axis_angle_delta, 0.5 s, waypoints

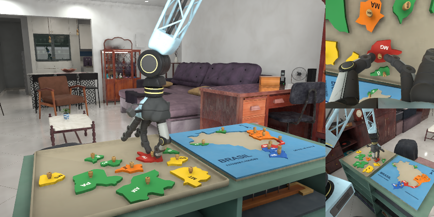R 715 40 39, 5 1 -100, 100 -1 5, 21, tips 0 -24 176, 30 123 159, 0 21 178, -30 124 157. Base. Camera 102 550 326, 73 -66 -19, -67 -74 -1

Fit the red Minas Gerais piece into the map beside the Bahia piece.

position: 0.0 0.0 0.0; rotation: -0.15 -0.74 0.65 0.1; gripper: 1.2; thumb: 0.0 0.5 0.0; index: 0.0 0.2 -0.2; middle: 0.0 -0.5 0.0; ring: 0.0 0.0 0.0
base: 0.0 0.0 0.0
